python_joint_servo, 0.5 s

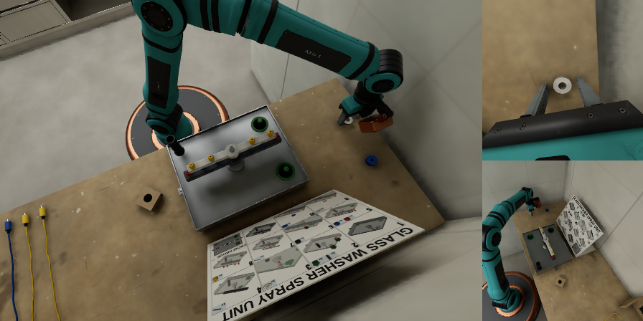R joints -61 17 92 0 71 55, 427 659 13, 0 0 -100, -11 99 0, 54. Camera 725 220 712, -36 6 -93, 29 95 -6
arm.servo_j([-1.063, 0.296, 1.606, 0.002, 1.236, 0.953])
arm.gripper.move(0.054)

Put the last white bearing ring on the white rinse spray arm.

arm.servo_j([-1.065, 0.294, 1.608, -0.005, 1.233, 0.957])
arm.gripper.move(0.000)
